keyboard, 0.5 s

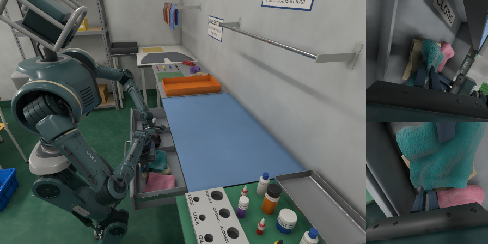R -190 753 778, -2 100 4, 99 1 13, 9. L -157 731 888, 24 68 -69, 23 -73 -64, 10. Base. Camera 1472, 0 52 86, 100 0 0

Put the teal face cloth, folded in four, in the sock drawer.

R> a11 r1 s2 e3 x1 L> d1 s4 x2
